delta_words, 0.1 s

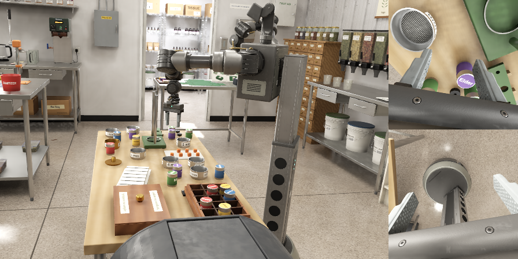R 274 242 2343, 0 100 0, 79 0 62, 110. L -93 509 1954, 1 100 0, -89 1 46, 60. Base. Camera 625, 2 26 96, 100 -6 0

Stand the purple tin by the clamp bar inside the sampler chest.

R right 0 tipaway 0 L left 5 down 9 away 53 cw 3 B500500500
